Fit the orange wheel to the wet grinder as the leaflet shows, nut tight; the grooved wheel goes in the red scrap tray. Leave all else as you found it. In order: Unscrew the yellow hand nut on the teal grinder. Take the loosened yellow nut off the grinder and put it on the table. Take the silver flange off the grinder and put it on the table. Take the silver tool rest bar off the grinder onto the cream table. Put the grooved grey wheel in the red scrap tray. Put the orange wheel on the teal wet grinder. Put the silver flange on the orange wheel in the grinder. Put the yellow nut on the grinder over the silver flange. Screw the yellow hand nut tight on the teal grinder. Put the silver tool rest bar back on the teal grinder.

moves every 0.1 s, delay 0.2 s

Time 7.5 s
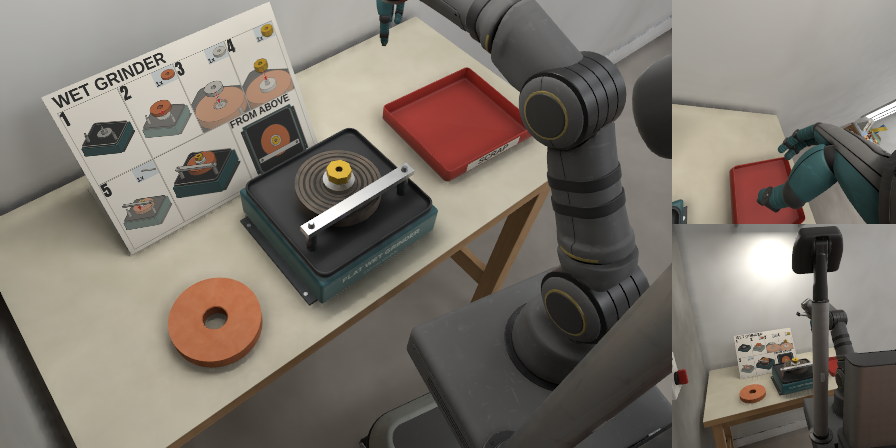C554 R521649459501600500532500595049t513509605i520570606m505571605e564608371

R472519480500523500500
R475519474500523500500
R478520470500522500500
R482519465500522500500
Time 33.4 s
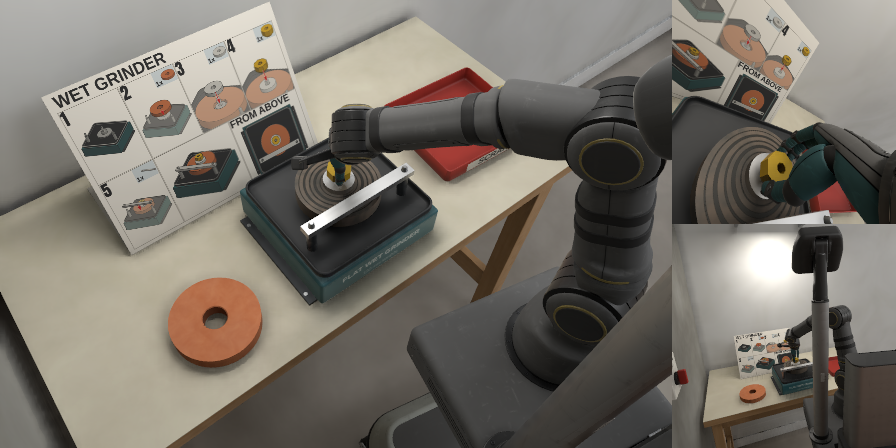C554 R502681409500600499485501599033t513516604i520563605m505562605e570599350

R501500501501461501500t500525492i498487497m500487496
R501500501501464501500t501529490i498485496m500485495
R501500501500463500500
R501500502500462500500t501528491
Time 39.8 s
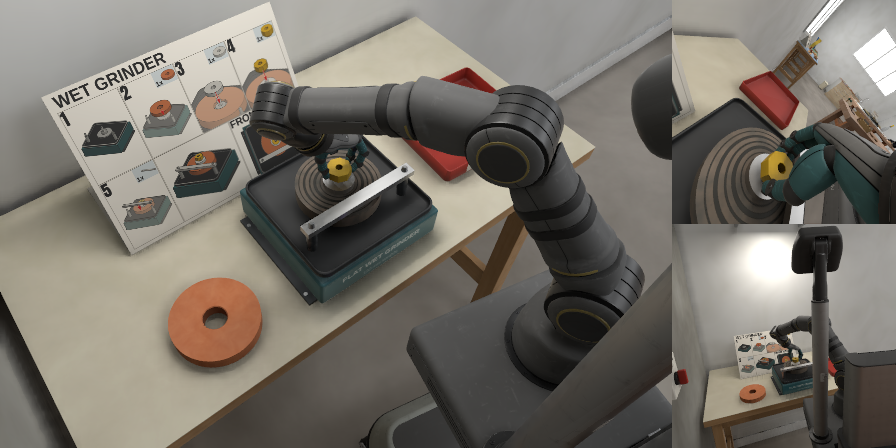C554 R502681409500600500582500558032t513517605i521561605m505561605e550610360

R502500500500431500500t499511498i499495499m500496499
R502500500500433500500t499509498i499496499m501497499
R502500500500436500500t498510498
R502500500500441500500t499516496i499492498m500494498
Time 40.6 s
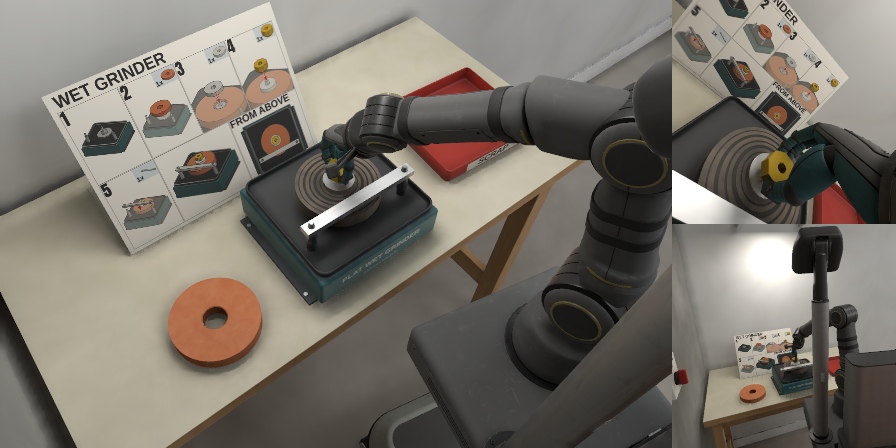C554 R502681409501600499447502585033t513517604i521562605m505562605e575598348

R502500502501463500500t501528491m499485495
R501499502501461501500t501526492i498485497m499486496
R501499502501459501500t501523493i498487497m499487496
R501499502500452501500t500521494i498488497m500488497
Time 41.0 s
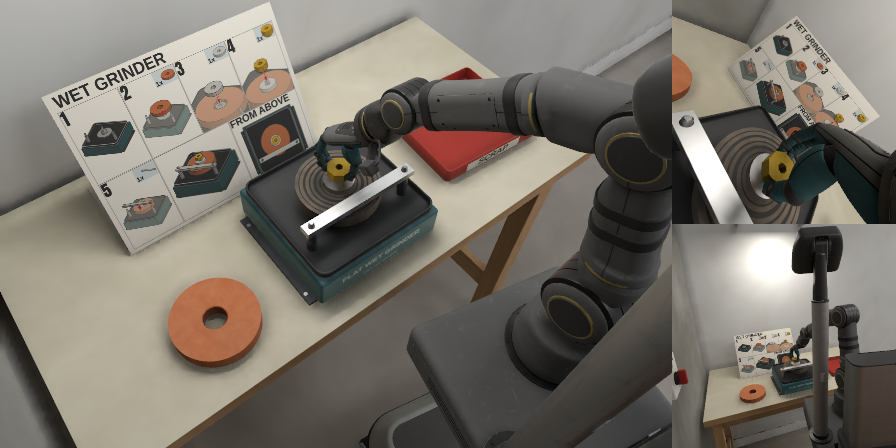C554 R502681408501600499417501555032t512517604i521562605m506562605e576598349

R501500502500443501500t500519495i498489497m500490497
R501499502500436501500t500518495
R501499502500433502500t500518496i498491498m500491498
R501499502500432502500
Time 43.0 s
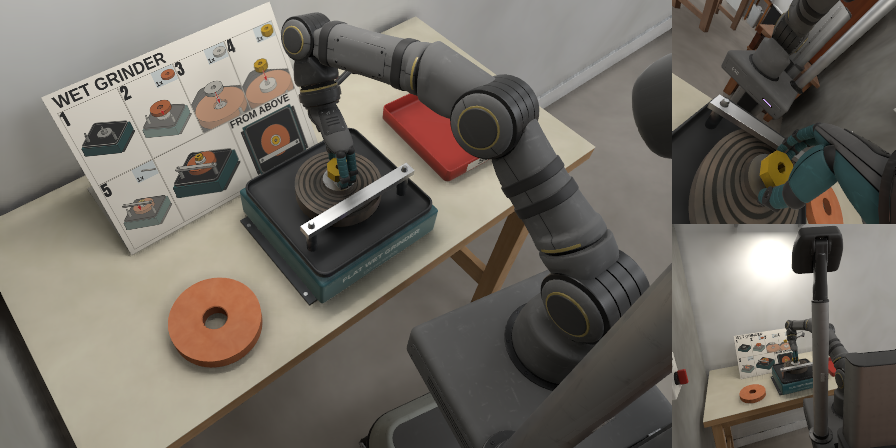C554 R502681409501600500535500406049t512508605i520570605m505570605e550626383

R501499500500546500500
R501499500500561500500e530468487
R501499500500566500500
R501499501500568500500
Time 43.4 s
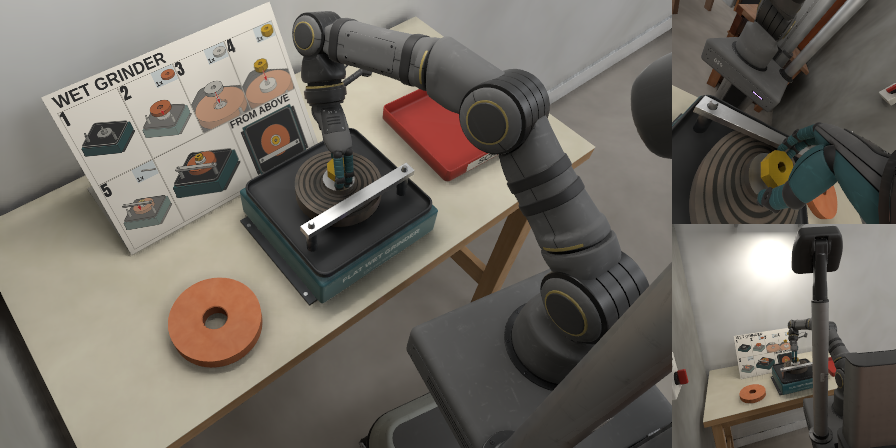C554 R502681409500600500511500401050t512508605i520570605m505571605e554623383

R501499501500568500500
R501499501500568501500
R501499500500568501500
R502499501500568501500
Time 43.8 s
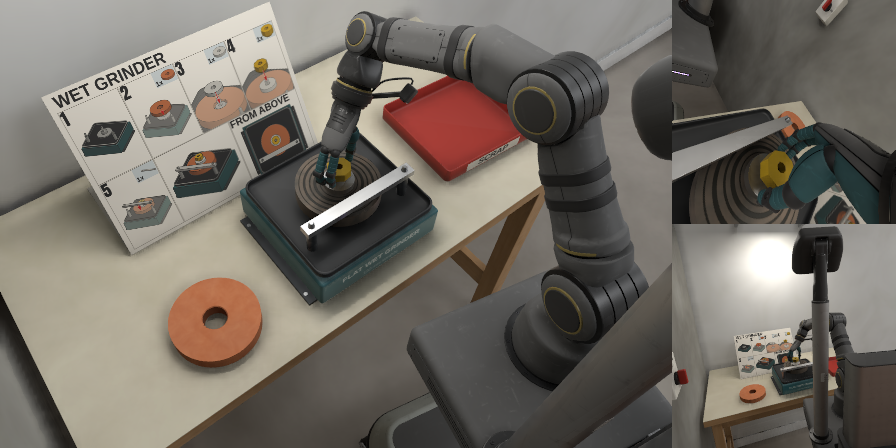C554 R502681409501600500437501422050t512508605i520570605m505571605e564610375

R502499500500566500500
R502499501500560500500
R501500500500554500500
R501500500501548500500
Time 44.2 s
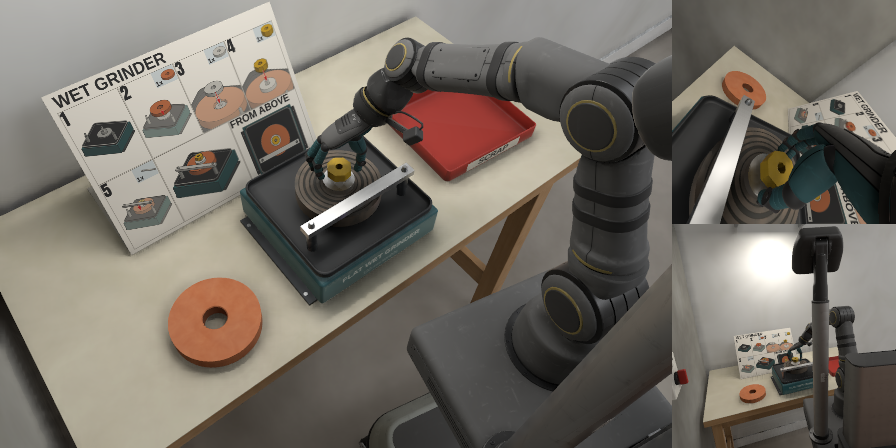C554 R502681409501600500400501493050t512508605i520570605m505571605e573601359

R500499500501543500500
R499499500501538500500
R499499500500535501500
R499499501500536501500
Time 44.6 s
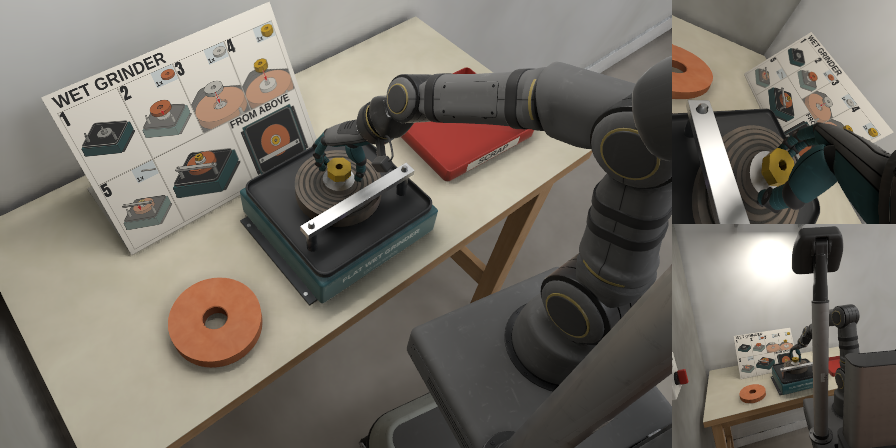C554 R502681409501600500414501551050t512508605i520570605m505571605e576598350

R500499502501540500500
R500499502501543500500
R500498503502549500500
R500498502502556500500
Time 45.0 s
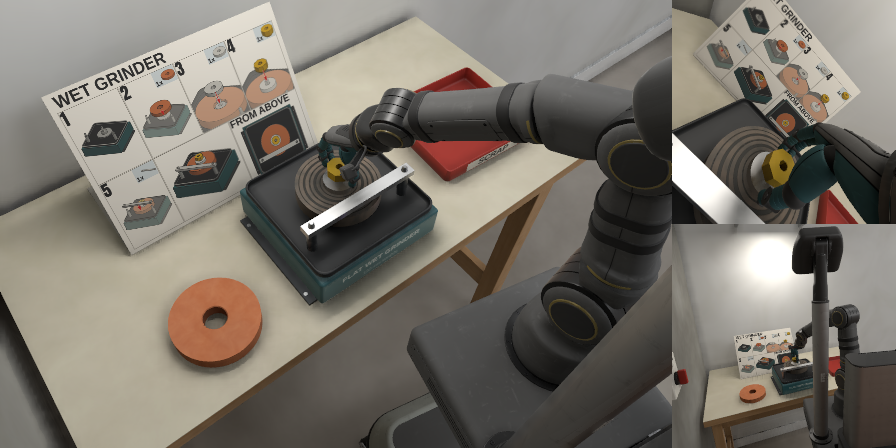C554 R502681408501600498443502582050t512508605i520570605m505571605e575598348

R500498502501563500500
R500499501501567500500
R501500501501568499500
R501501500500568499500
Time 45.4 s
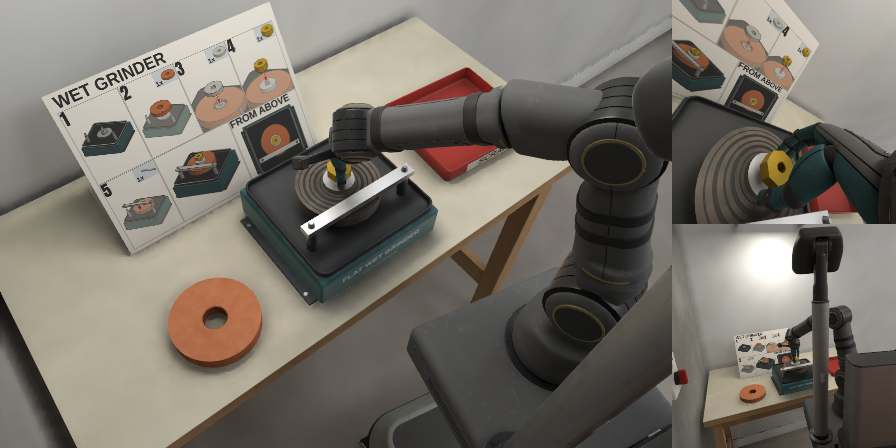C554 R502680409500600499503501600050t512508605i520570605m505571605e568600351

R501501499500568499500t500505500i500495500m500495500
R501501499500568499500t500511500i500489500m500489500
R501500500500560499500t500505500i500498500m500498500
R501499500499545500500t501517497i499493499m500493498
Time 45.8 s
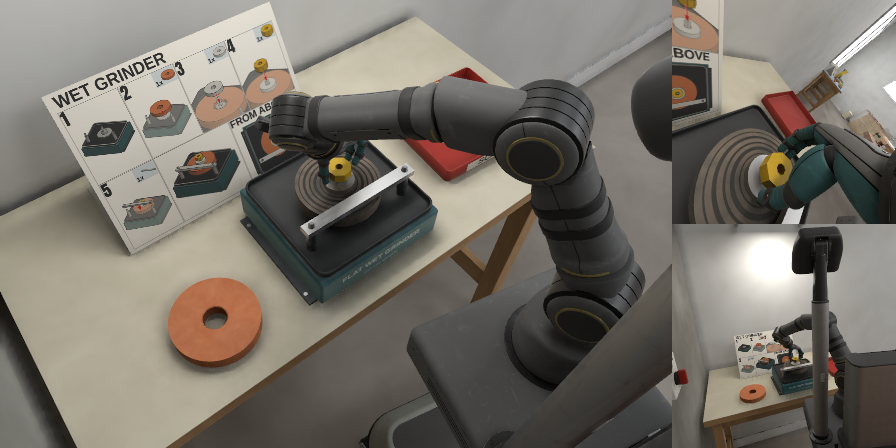C554 R502680409499600500582500558045t512510605i520567605m505568606e549611361

R501499501499529500500t503529491i498487497m500488495
R501499500t505538484i498481494m500482493
R502499500500496500500t504536485i498481495m500484494
R502499500500470500500t504538484i498478494m499481494
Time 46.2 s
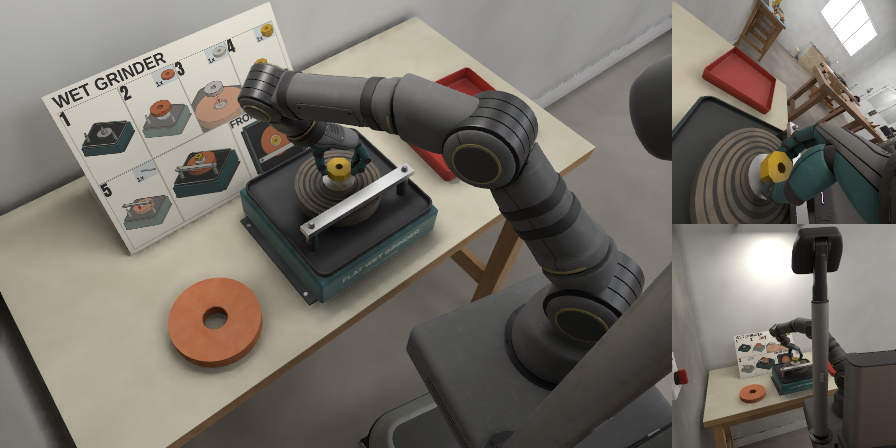C554 R502680409500600500599500512034t512517604i520563605m505563604e543618365

R502499501500448500500t504536485i498480495m499482494
R502499501500435500500t503532488i498482496m500484495
R502499500500432500500t501519495i498491498m501492498
R502499500500433500500t500502500i499500500m501500500
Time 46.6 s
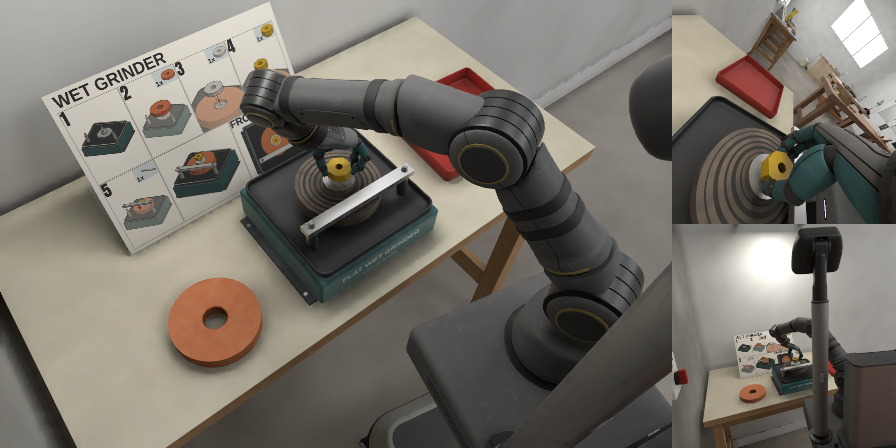C554 R502680409500600500594500535031t513517604i521561605m504561605e546614362

R502499501500434500500t500501500i500501500m500501500
R501500500500435499500i500501500
R501500500500435499500
R502500500500435500500t498502500i499499500m501499501
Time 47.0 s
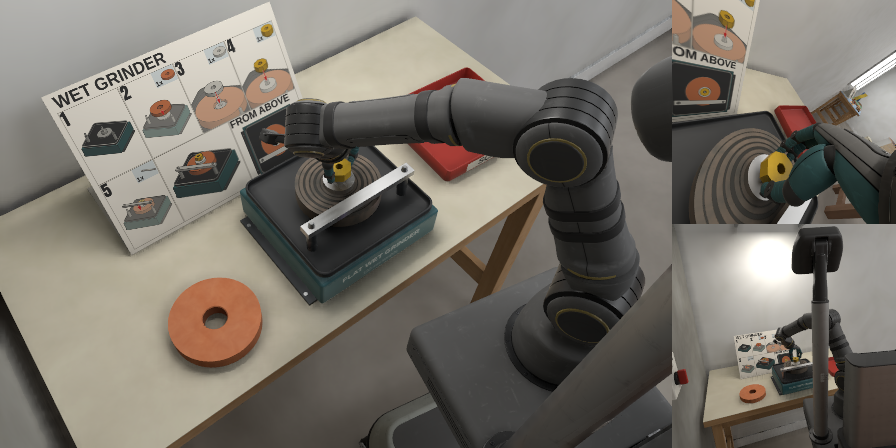C554 R502680409499600500541500591035t514514605i521562605m505562605e560603354

R502500500500439500500t498507499i499497500m501498500
R502499500500448501500t499514497i499494499m500495499
R502499501500457501500t500521495i499490498m500491497
R502499501501462501500t500518496
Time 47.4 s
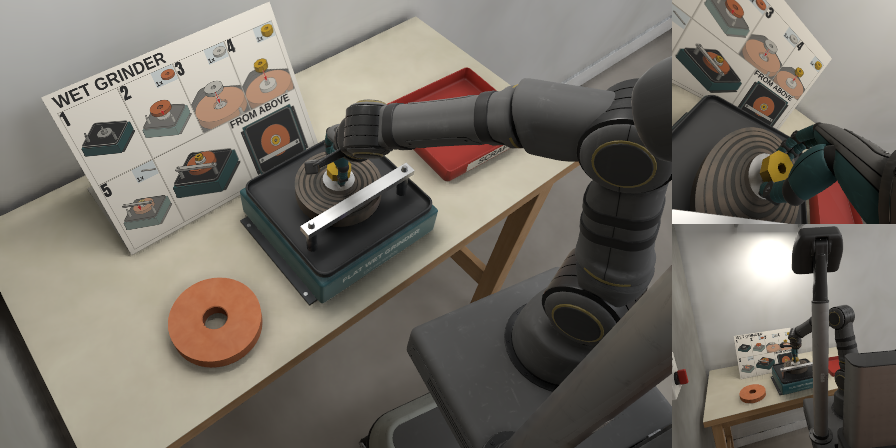C554 R502680409501600499468501595036t515515605i520563605m505563605e573599349

R502499502501464501500t499516496i499491498
R501499502501464501500t499515497m500492498
R501499502501464501500t499514497i499492499
R501499502501461501500t500513497i499493499m500493498
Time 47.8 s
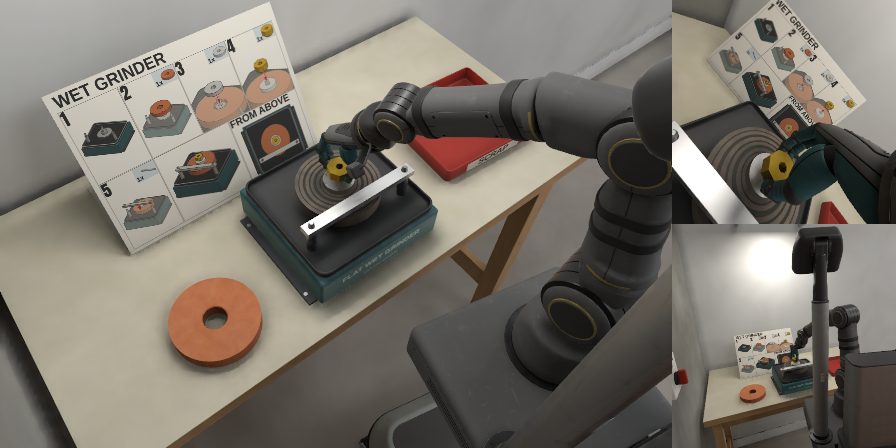C554 R502680408501600499428501569033t514517604i520562605m505563605e576598348

R500499502501452501500
R500499502500449502500t500512498
R500498502500460502500t500511498i499494499m500494498
R501497501501474502500
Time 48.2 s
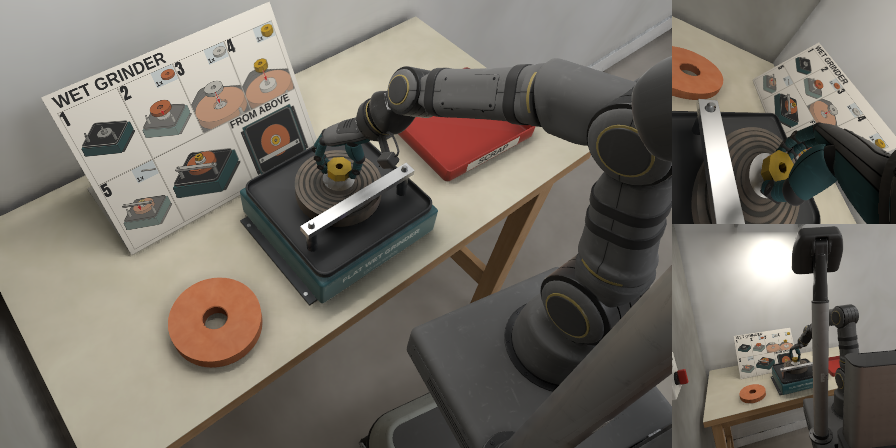C554 R502680409501600500404501529033t514517604i521562605m505563605e575599352

R501496501501482501500
R501495501501484500500t500512498
R500492501500486500500
R500490500500488500500
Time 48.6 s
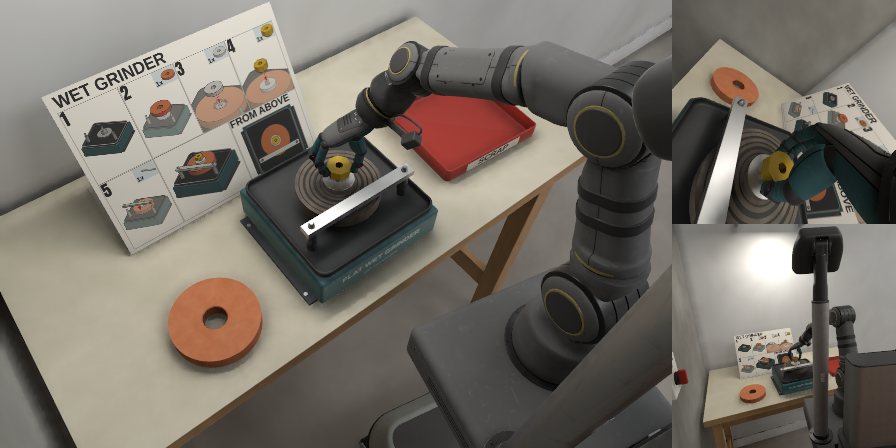C554 R502680409500600500400500491034t514516605i521562605m505563605e572601359

R500490500500491500500
R501492500
R501495501500497500500
Rt502512498
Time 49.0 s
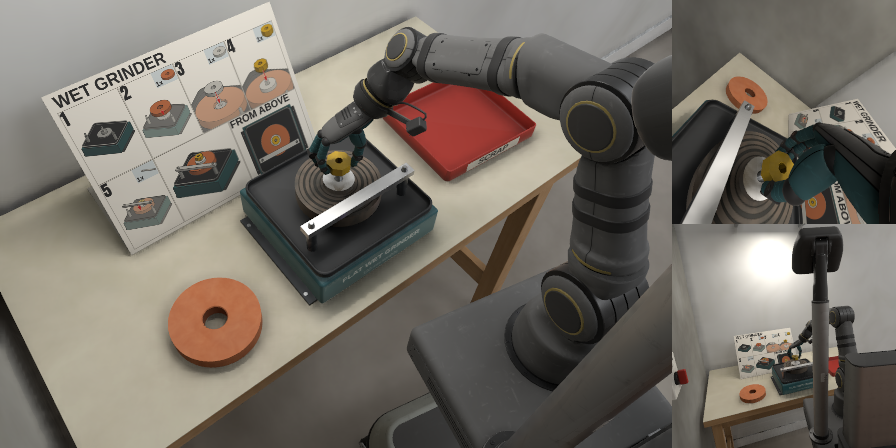C554 R502677409500600500403500476034t514516605i521562605m505563605e572602361

hold
hold
R497498499
R491497498
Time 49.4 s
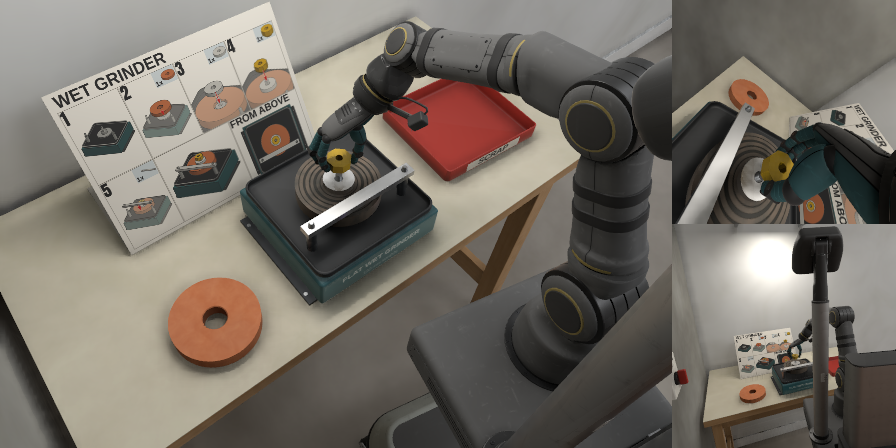C554 R502676409500600500404500473034t515516605i521562605m505563605e572602361

R481497495500499500500
R471499492499498500500
R459503489499497500500
R451508488500496500500
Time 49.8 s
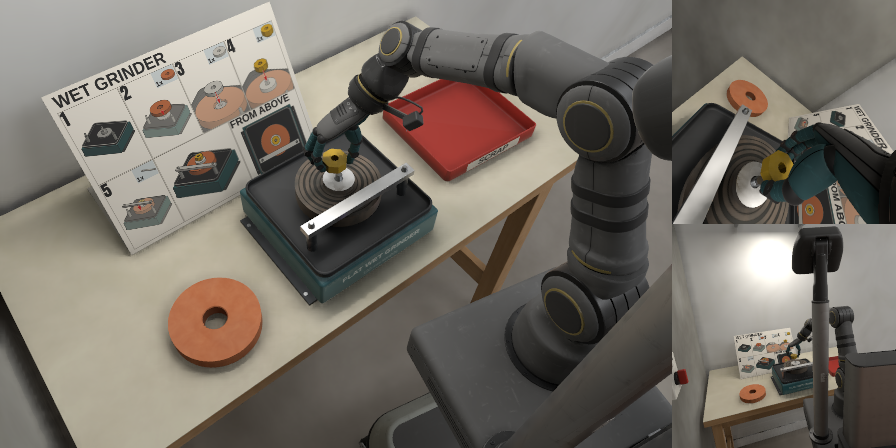C554 R499675408500600500404500473034t515516605i521562605m505563605e571602362

R445514486500496500500
R444519486500496500500
R445524486500496500500
R447529486500496500500
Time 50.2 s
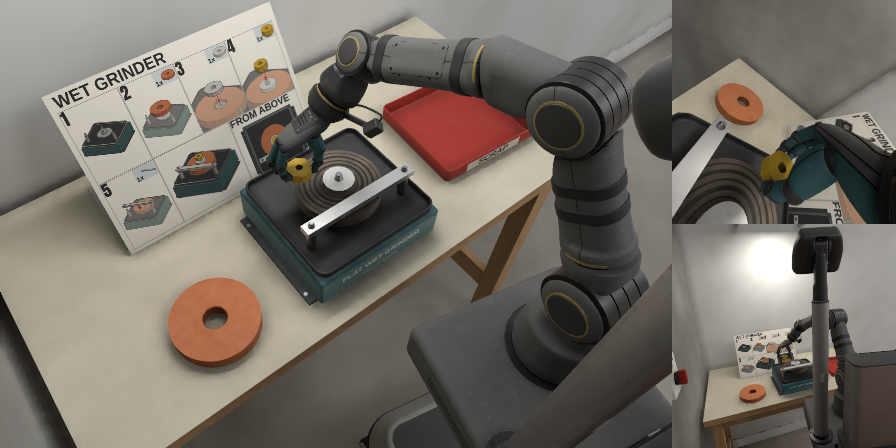C554 R483677404501600500405501469034t515516605i521562605m505563605e563606366

R452535487500496501500
R457540488500497501500
R466545491500498501500
R473548493500498501500
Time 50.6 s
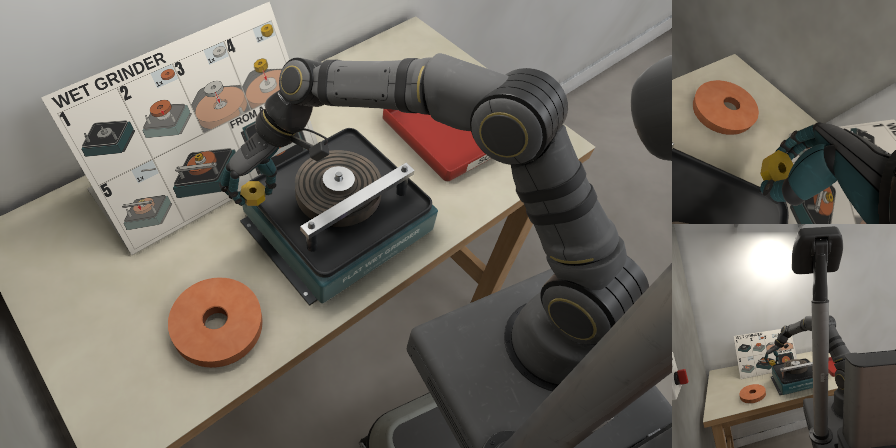C554 R465687399502600499407501464034t515516605i521562605m505563605e550616372

R482547496
R489543498
R494534499
R497525499t500510498i499495499m499495499
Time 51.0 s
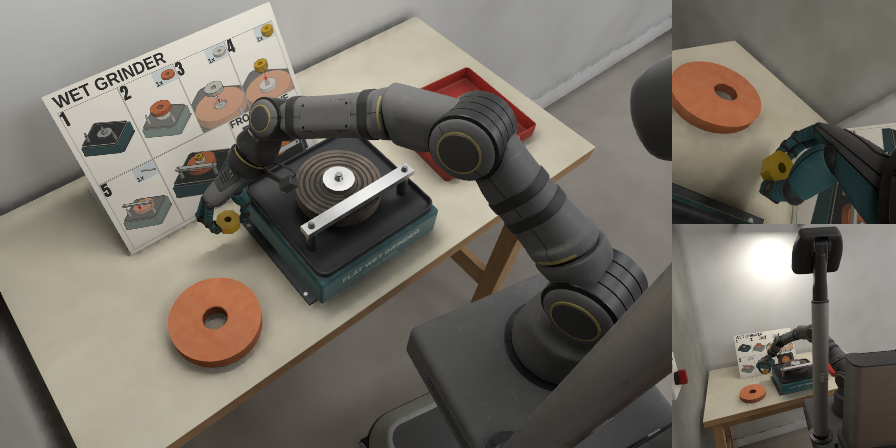C554 R454703396501600499408501462034t515516605i521562605m505563605e541627376

R499515500500500500500t500503500i500498500m500498500
R501508501t500499500i500501500m500501500
R501504501t500499500i500501500m501501500
Rt500499500i500502500m500502500
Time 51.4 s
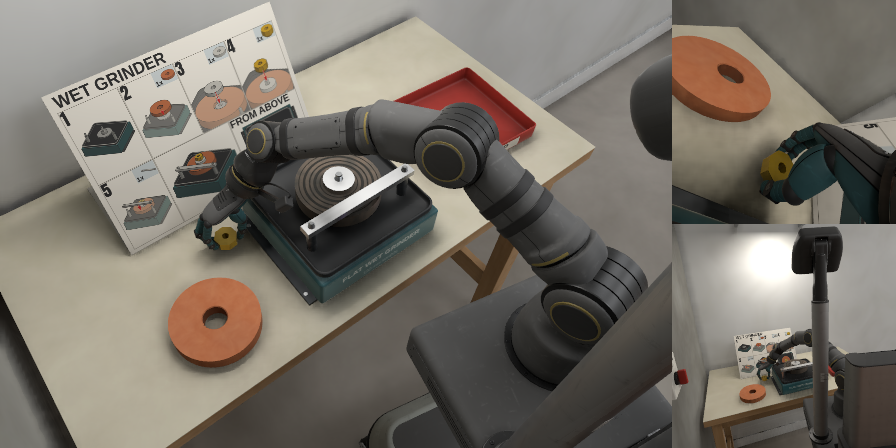C554 R452713395501600499408500462034t515516605i520562605m505563605e538633377

R501500500t500498500i500503500m500503500
Rt500494500i500506500m500506500
Rt499494500i500506500
hold
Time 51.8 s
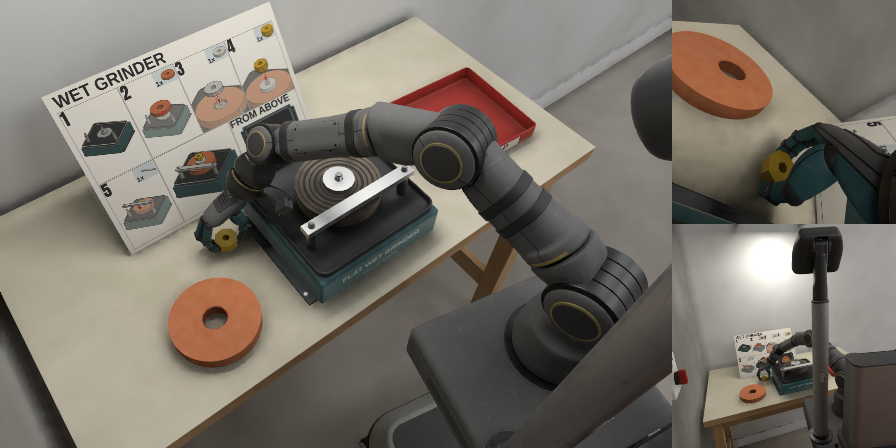C554 R452714395501600499408501462039t515514605i521565605m505565605e538634378

Rt498498500
Ri499501500
R501496501
R501492500
R501484500
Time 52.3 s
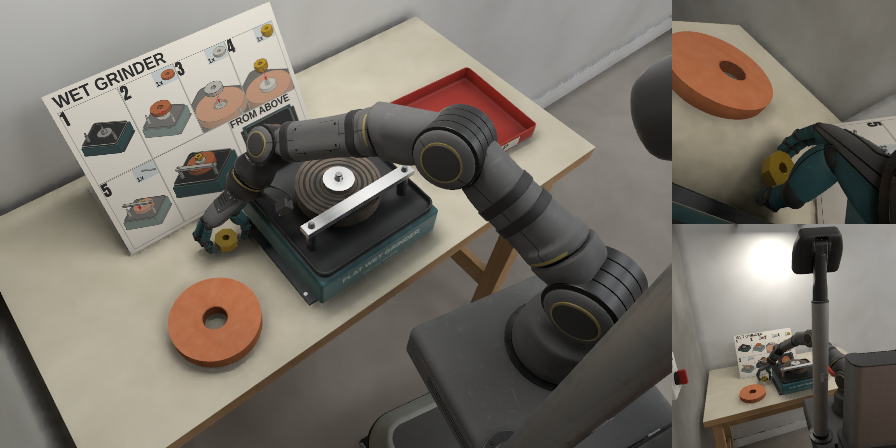C554 R452714395501600499408501462050t513508605i520570605m505570605e538634378

R501475500t500497500i500503500m500504500
R503464501t500492500i500508500m500509500
R506455502500501500500e509477489
R513450504500504500500
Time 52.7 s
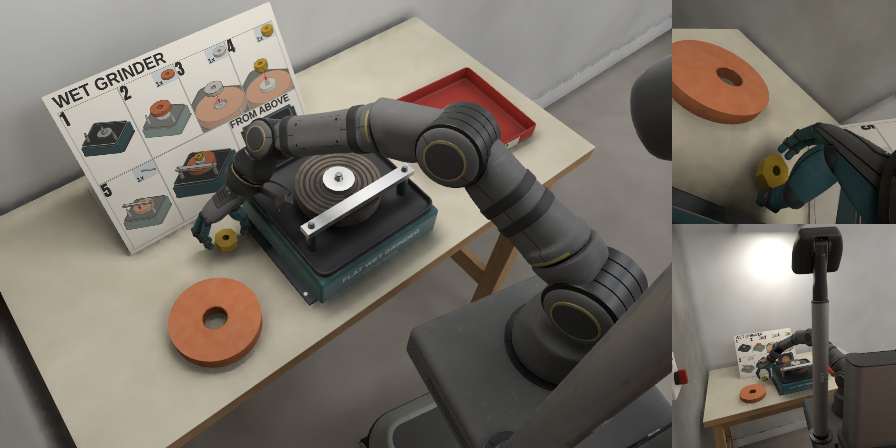C554 R452710395501600499408501462052t513507605i520571605m505571605e539631377

R521449506500506500500
R533453509500510500500
R543458512500513500500
R551466513500515500500
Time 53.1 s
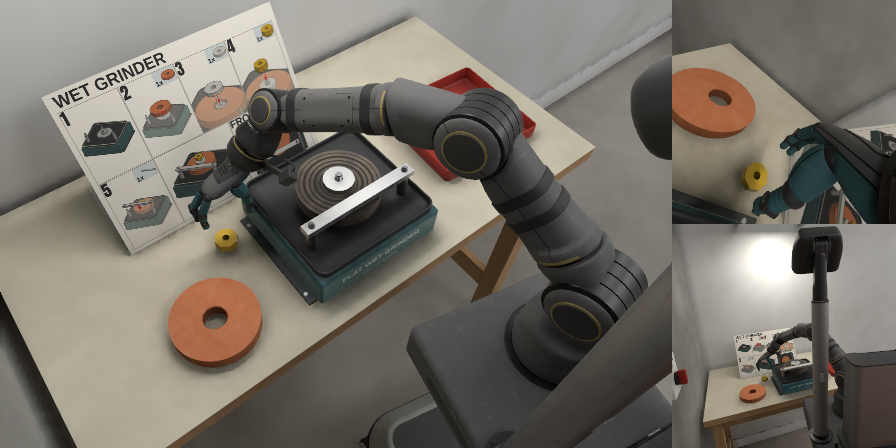C554 R456694396501600499406501465066t513500605i520578606m505579605e544622373

R556472515500516500500
R559478516500517500500
R561483516500518500500
R559490516500518500500
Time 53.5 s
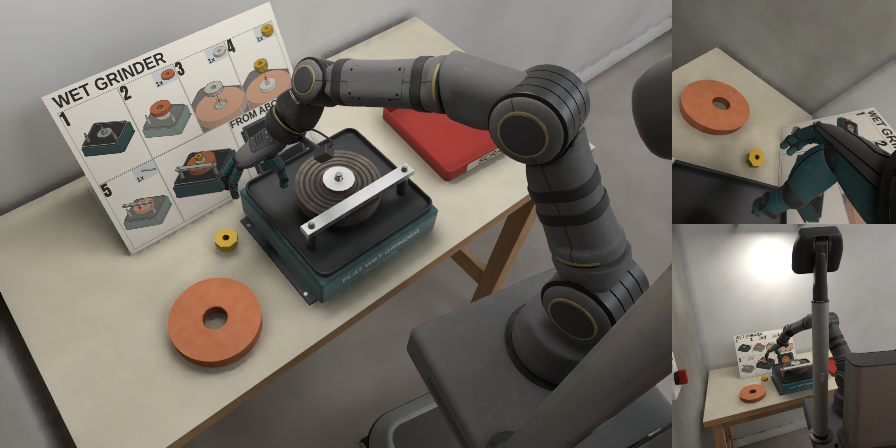C554 R472681401500600499402500481067t513500605i520578605m505579605e557609367

R556497515500517499500
R547505513500514499500
R536511510500510499500
R523516506500507500500
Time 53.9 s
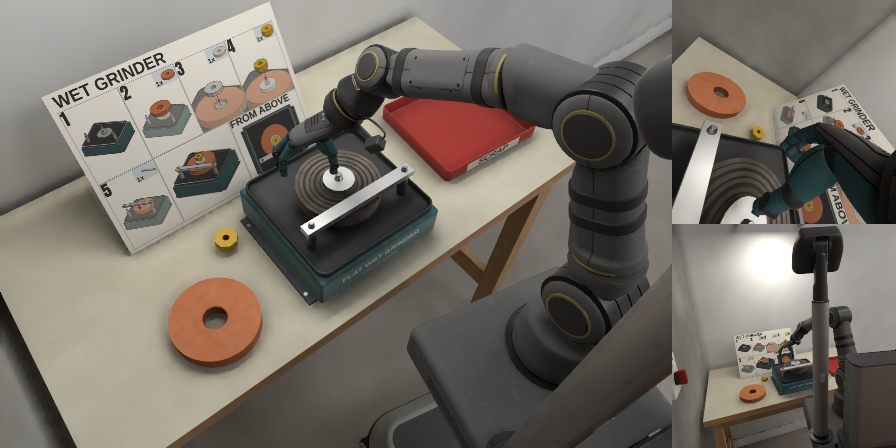C554 R492677406499600500400499502067t513500605i520578605m505579605e570601358

R513518504
R506518502
R502515501
R501511501
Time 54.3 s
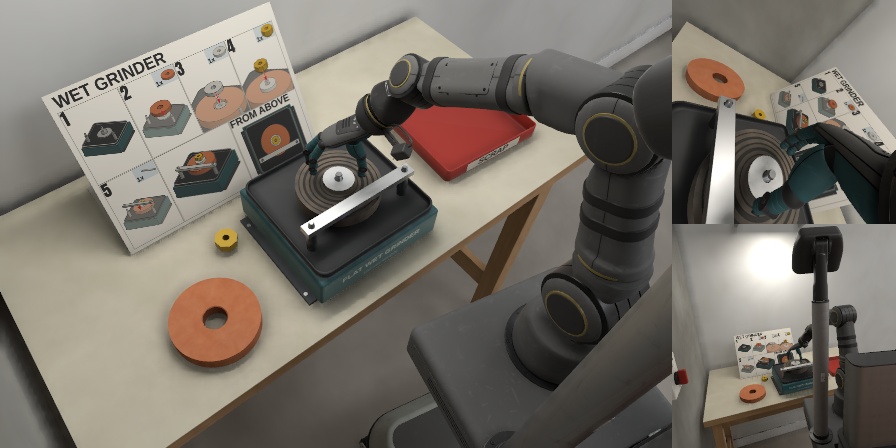C554 R501682409499600500401499512067t513500605i520578605m505579605e574600355

R500506501t500501500i500498500m500497500
R500503501t500507500i500492500m500491500
R500502500t500511500i500490500m500489500
Ri500496500m500495500
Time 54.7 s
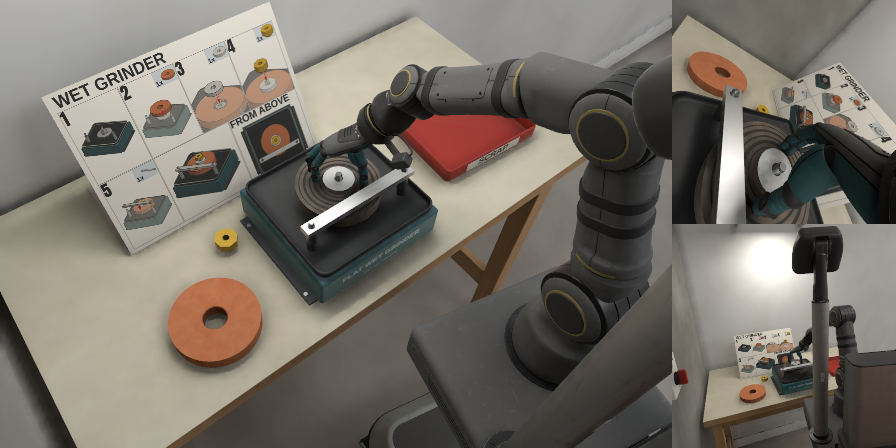C554 R502686409499600500401499513066t513500605i520578605m505578605e573600357

Rt500503500i500496500m500496500
R501500501t500504500m500497500
Rt501520497i499488499m500489498
Rt503536491i499482497m500483495
Rt503536490i499482497m500483495
Rt502532492m500483496
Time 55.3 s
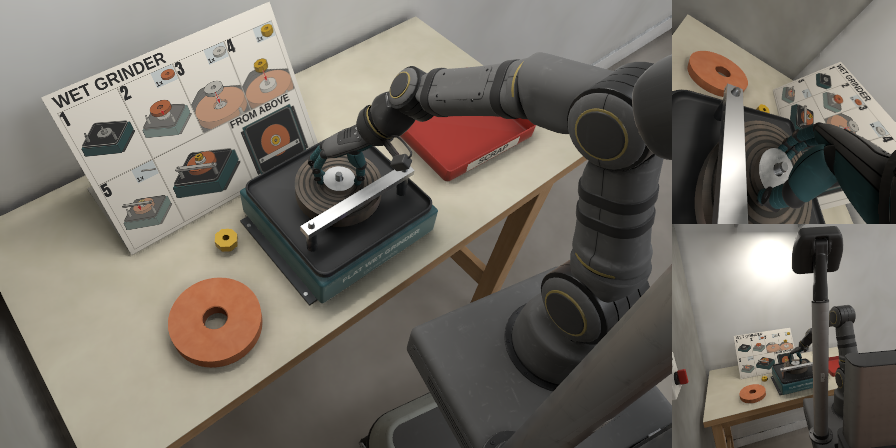C554 R502687409500600500401500513045t513510605i520568605m505568605e572600357

Rt501524495i498487498m499486497
R500497500t501517497i498490499m499490498
R500495500t500512498i499492499m500492499
R501490501t500509499i499494499m500494499
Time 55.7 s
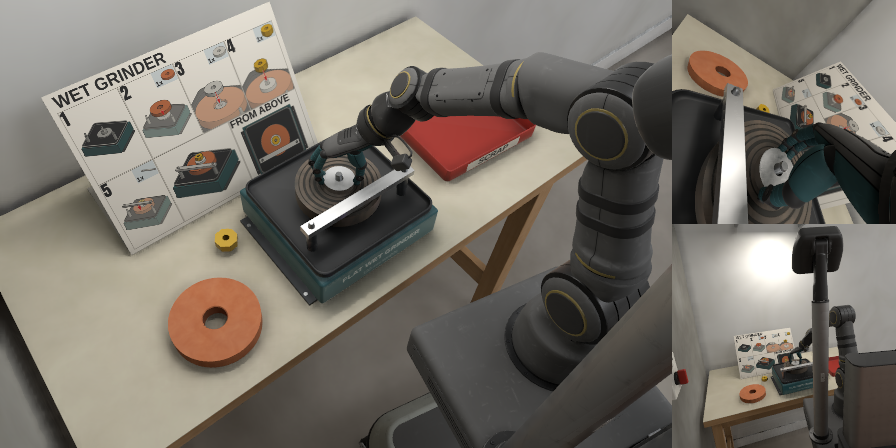C554 R502687409500600500401500513045t513510605i520568605m505568605e572600357

R501486501t500507500i499496500m501495500
R501483501t500506500i499497500m500496500
R501483501t500505500
R501486501t500508500i500495500m500495499
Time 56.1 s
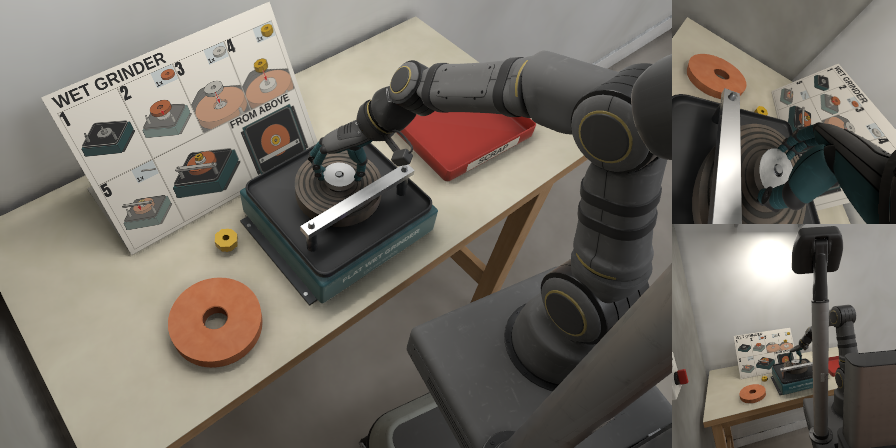C554 R502683409500600500401500513047t513508605i520568605m505568606e573600356

R501489501t500510499i500494499m500494498
Rt501515498i499493499m500492498
R500497500t501516498
Rt501515499
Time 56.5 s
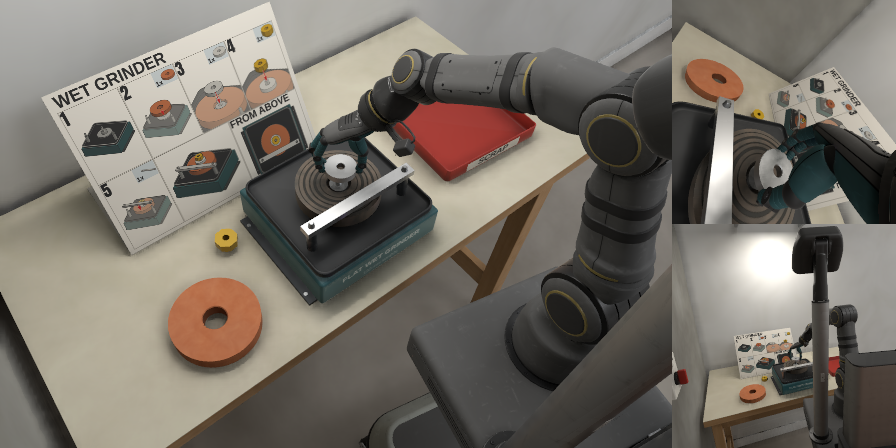C554 R502679409500600500401500513047t513508605i520567605m505567605e574599354

Rt500513499i499494500m500494499
Rt500511499i500495500
R500499500t500509499i500496499m500495499
R497497499t500508499i500496499m500496499
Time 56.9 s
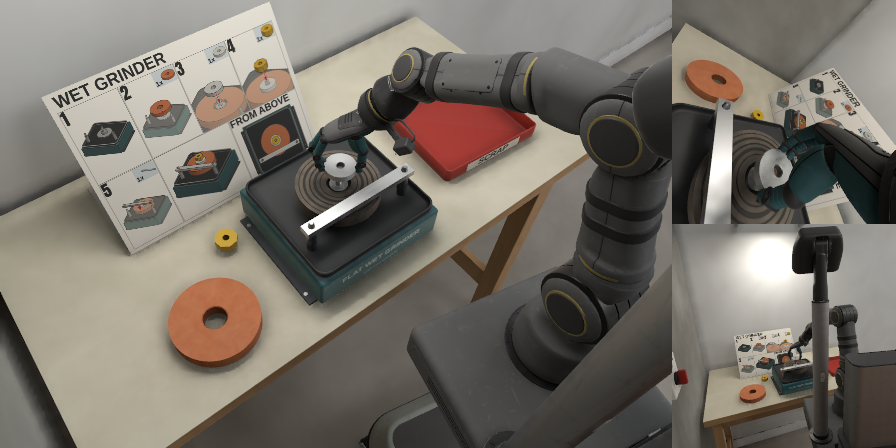C554 R502678409500600500401500513046t513508605i520567605m505567605e574599354

R492495498t500508500i499497500
R483494495
R473496492t500510500i499496500m500495499
R461500488t501513499i499494500m500494499
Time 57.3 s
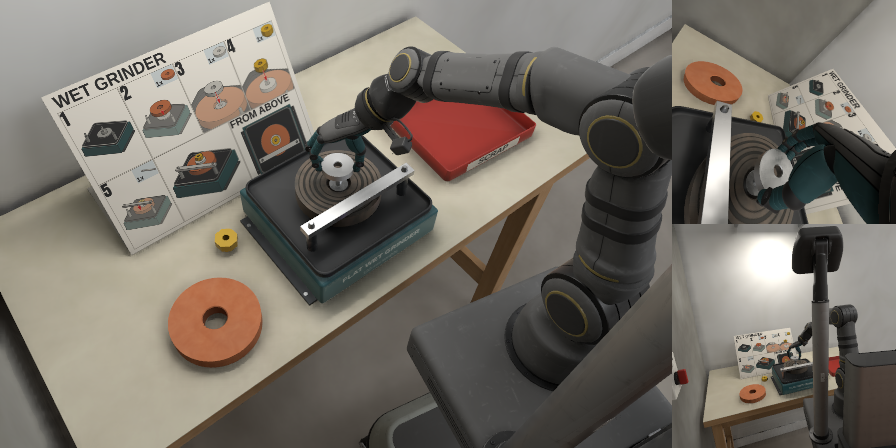C554 R500677408500600500401500513047t513508604i520568605m505567605e574599354

R452505485501500500500t501516498i499493499m500492498
R446511483
R444517482501500500500t500514498
R443521482t500512499i500494500m500494499
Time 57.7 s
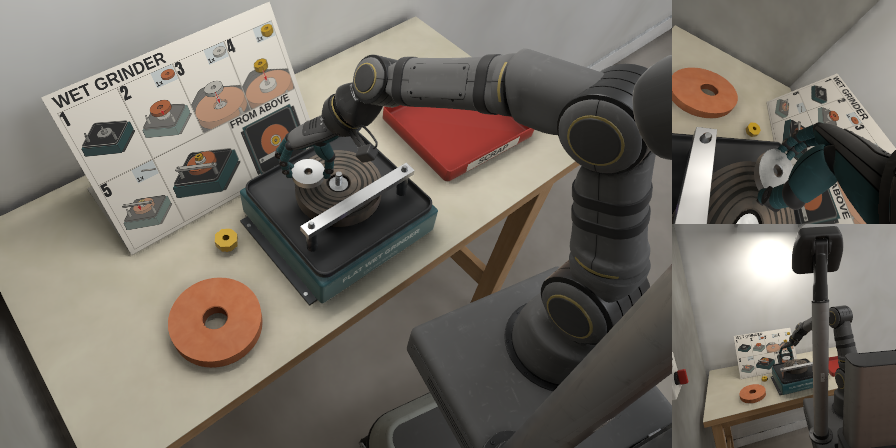C554 R486678404500600500401500512046t513509605i520567605m505567605e570601357

R444524482501500500500t500510499i500495499
R444525482t500509499i500496499m501495499e457523504
R445526482t500508500i499497500
R445527482501500501500m500496499
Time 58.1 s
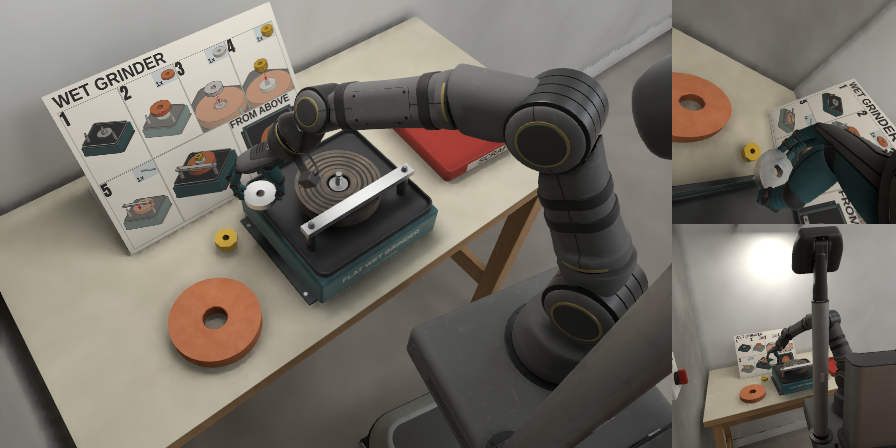C554 R467685397501600501401501513047t513508604i520567605m505567605e558606361

R445527483
R447527484t500512499i499495499m500495499
R450528484501500501500t501516498i499493499m500493498
R458530486t501517498m500492498
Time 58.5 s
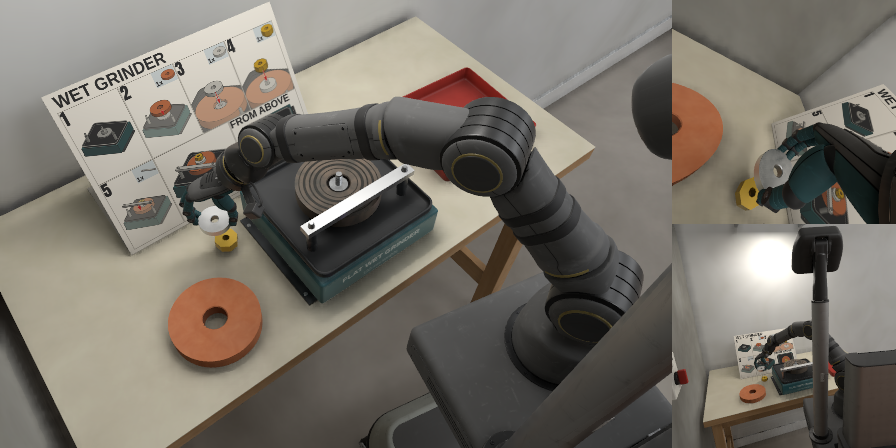C554 R447695391501600501401501512047t513508605i520568606m505567605e542616361

R466532489t501515498
R478532494501500501500t500513499m500493499
R487530497t500511499i500495500m500494499
R495525500t500510499
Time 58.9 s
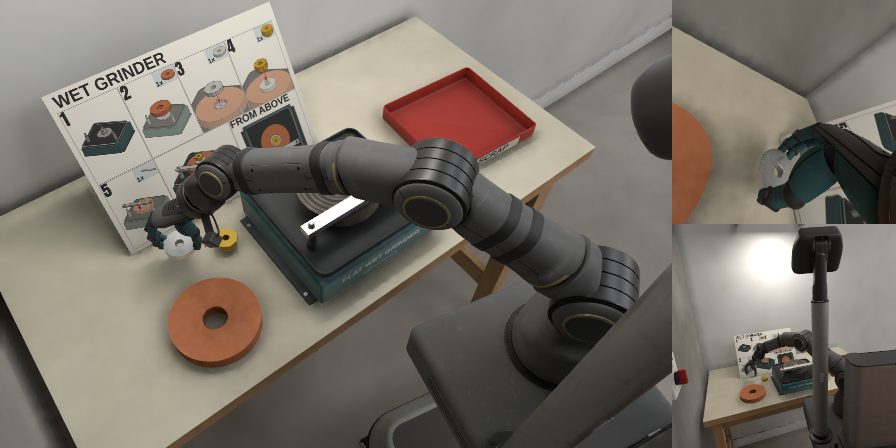C554 R433705386501600502401500512046t513509605i520567605m505567605e530631360

R499520500t500507500i500497500m500496500
R500514501t500502500i499499500m500498500
R501509501t500499500i499500500m500501500
Ri500501500
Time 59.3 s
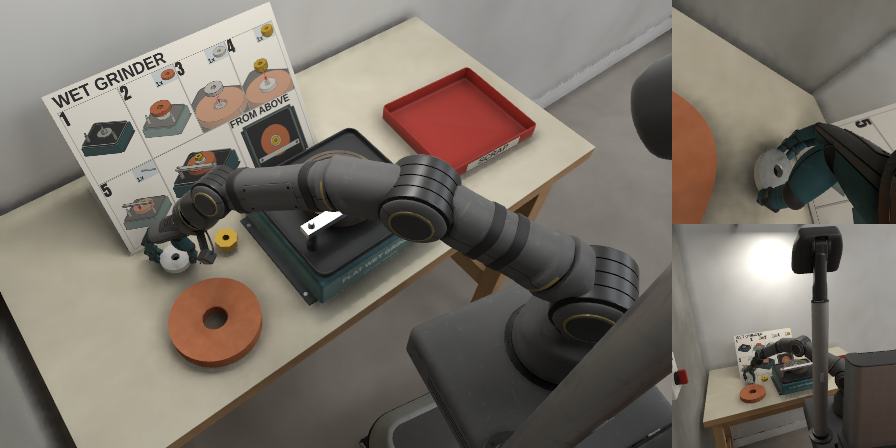C554 R430714385500600503401500512047t513508605i520568606m505568605e526638360

Rt500499500i500502500m500502500
Rt500498500i500503500m500503500
Rt500495500i500506500m500506500
Rt500493500i500509500m500509500
Rt500495500
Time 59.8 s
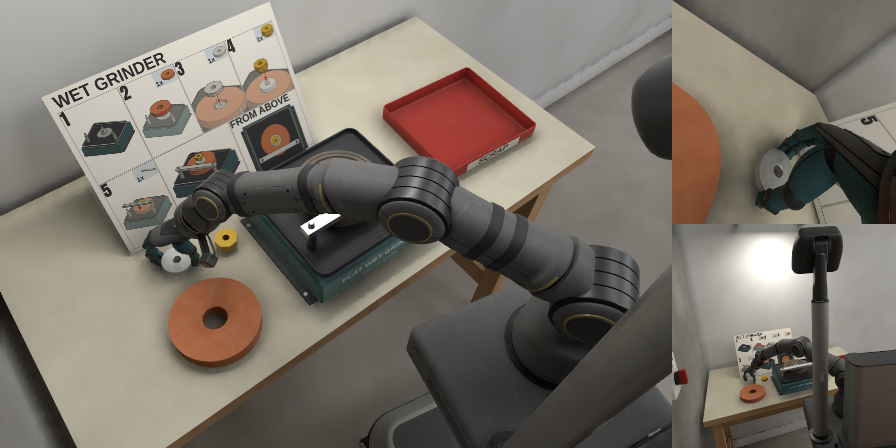C554 R431716386500600503401500512052t513506605i520570606m505570605e526639360

hold
hold
R501496500
R501492500
R503484500
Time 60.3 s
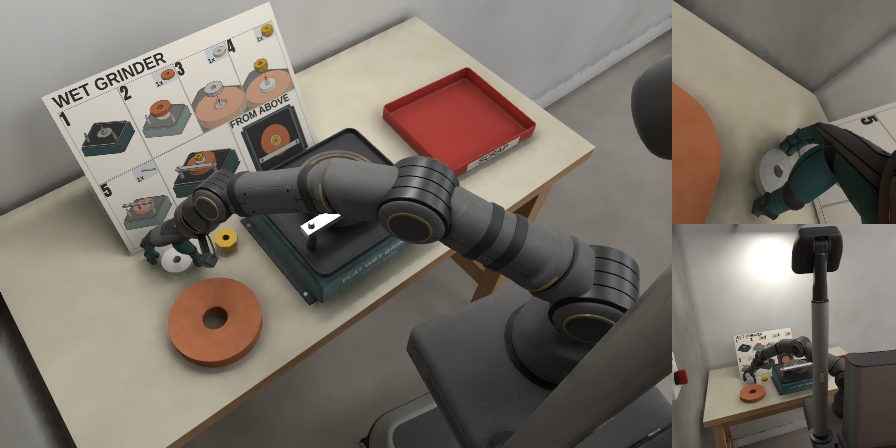C554 R431716386500600503401500512067t513499605i520579606m505579605e526639360

R507477501t500503500i500498500m500497500
R516469501t500508500i500493500m500492500
R525464501t500512500i500489500m500488500
R538461501500501501500t500511500i500489500m500489500
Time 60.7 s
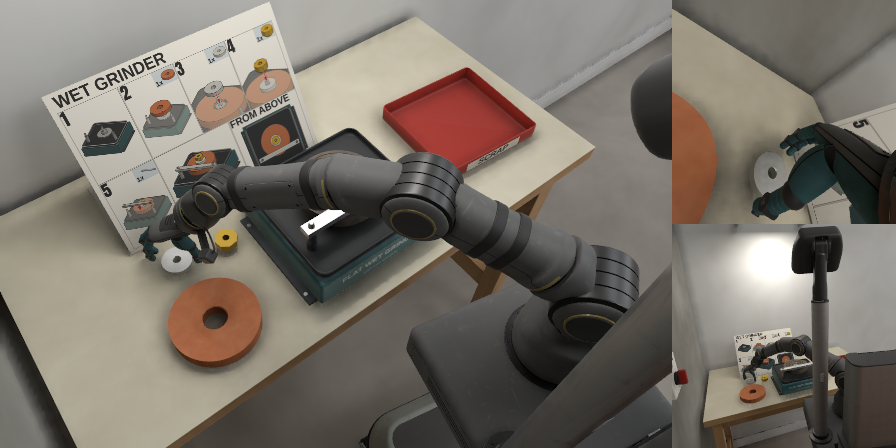C554 R431711386500600503401499512066t513500605i520578606m505578605e527636360

R547462501500502501500t500504500i500496500m500495500
R554462502499504501500t500503500i500496500m500497500
R557463502499504500500
R558463503499506500500t501512498i500493499m500493498
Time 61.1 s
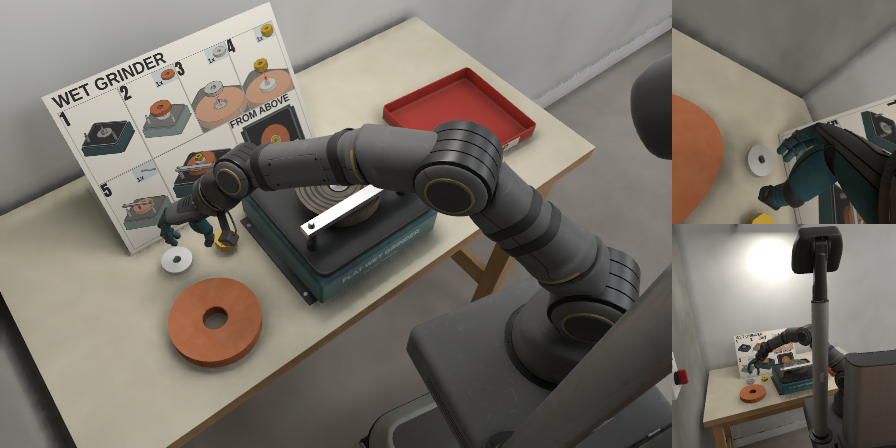C554 R442699386498600503401498514043t513511605i520567606m505566605e537621359

R558463504499508500500t500501500i500499500m500499500
R559465506499510500500t500499500i500501500m500501500
R559468507499512501500
R560474508500515501500
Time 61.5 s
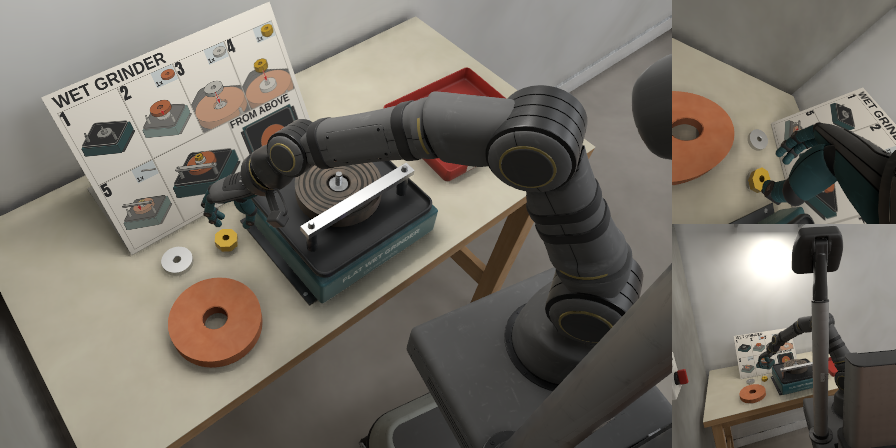C554 R462686387497600503402497520032t513518604i520562605m505562604e554606355

R559481510500518501500
R557489511500520500500
R554495512499522500500
R549499513499523500500
